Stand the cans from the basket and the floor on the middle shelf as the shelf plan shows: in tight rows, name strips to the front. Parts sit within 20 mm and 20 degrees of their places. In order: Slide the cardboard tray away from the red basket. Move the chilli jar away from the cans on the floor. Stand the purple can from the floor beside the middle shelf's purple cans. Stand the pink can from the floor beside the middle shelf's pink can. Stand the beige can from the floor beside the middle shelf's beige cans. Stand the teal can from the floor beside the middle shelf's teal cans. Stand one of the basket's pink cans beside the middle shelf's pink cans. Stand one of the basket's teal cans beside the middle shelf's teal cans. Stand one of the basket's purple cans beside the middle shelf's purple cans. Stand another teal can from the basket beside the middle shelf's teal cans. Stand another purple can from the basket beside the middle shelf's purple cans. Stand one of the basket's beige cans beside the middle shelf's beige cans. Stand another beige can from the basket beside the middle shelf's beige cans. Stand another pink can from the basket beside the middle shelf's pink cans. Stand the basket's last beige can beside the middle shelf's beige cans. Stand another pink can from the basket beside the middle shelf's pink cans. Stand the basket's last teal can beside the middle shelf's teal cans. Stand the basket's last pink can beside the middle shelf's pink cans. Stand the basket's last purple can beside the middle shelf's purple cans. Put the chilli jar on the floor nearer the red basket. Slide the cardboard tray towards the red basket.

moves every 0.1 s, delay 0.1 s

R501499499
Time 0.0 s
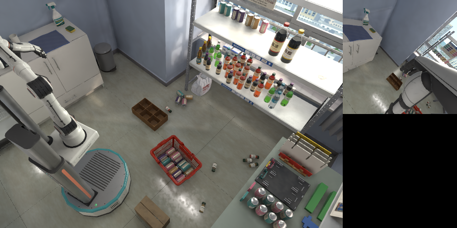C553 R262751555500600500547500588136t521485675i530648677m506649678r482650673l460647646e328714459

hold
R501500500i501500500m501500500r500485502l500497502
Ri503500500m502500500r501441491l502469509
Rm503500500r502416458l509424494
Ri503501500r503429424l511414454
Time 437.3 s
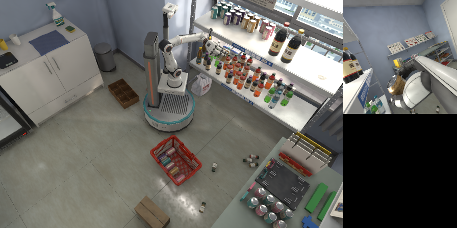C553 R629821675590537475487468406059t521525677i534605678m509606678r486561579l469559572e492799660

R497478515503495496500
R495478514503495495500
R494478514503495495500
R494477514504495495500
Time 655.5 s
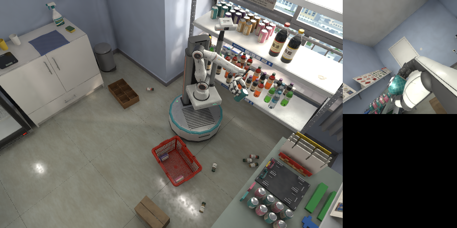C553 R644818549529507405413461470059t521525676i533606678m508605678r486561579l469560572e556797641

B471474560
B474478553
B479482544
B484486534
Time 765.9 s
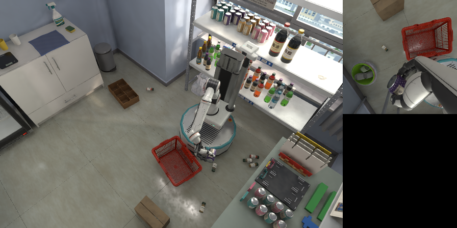C553 R589915452587542474458591504059t521526677i534606678m509607678r486560580l469559572e585803552

R532457494487491492500
R531458496487492492500
R531456497486492493500
R529456499486492493500
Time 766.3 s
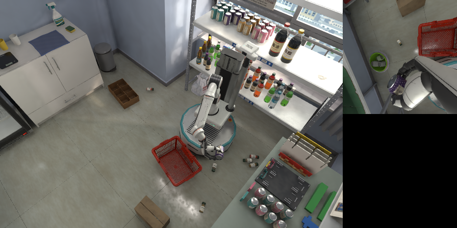C553 R603896450593529479467593481059t521526676i534606678m509607678r486560580l469559572e590799559

R528457501487492493500
R528457502487492494500t505532493r499501499l500501500
R527457503486493494500
R526458504486493494500
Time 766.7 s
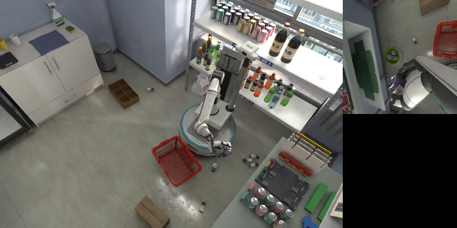C553 R616878451597517485478588459059t521526677i534606678m509607678r486561579l469560572e594797567

R525458506486493494500
R524458508486494494500
R523459509486494494500
R522459510485494495500
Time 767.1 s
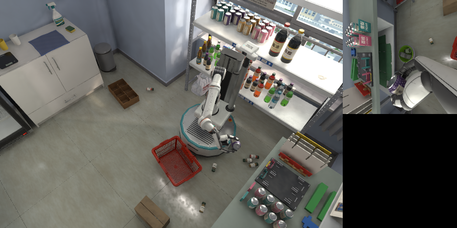C553 R627859455599508492489579439059t521526677i534606678m509607678r485561579l469560572e597795576

R521459512485494495500
R520460514485494495500
R519462516486495495500
R519461517486495495500
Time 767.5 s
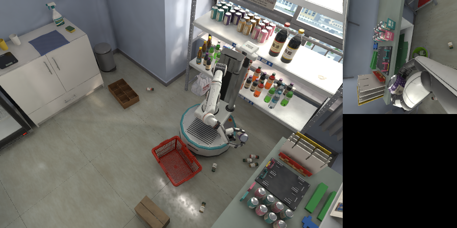C553 R637842461600501500500563422059t521526677i534606678m509607678r485561579l469560572e600794585

R517463518486496495500
R516464519486496495500
R513470517488496496500
R509478513491497497500
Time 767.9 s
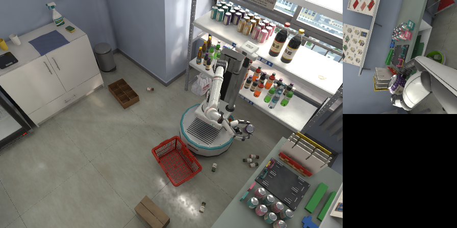C553 R644827469600496506508545411059t521526677i534606678m509607678r485561579l469560572e603794593

R504487508495499498500
hold
hold
hold
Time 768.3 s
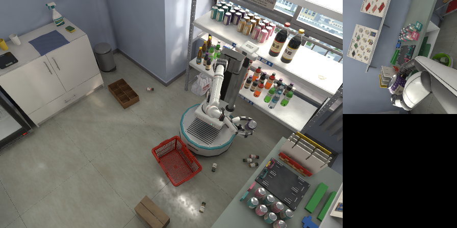C553 R646824471600495507509541409059t521526677i534606678m509607678r485561579l469560572e603794595

hold
hold
B498497503
B495493510
B492488518
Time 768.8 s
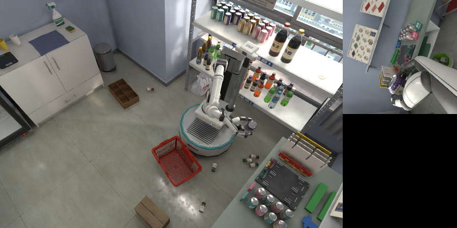C553 R646824472599494508510541409059t521526677i534606678m509607678r485561579l469560572e603794597

R500498502 B489483525
B485477533
B482473540
B480468546
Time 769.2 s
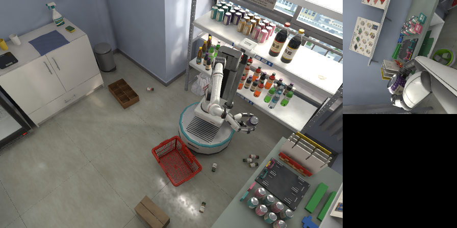C553 R653824485598494517518541411059t521526677i534606678m509607678r485561579l469560572e599794607

B478464552
B476461557
B473456564
B471453569
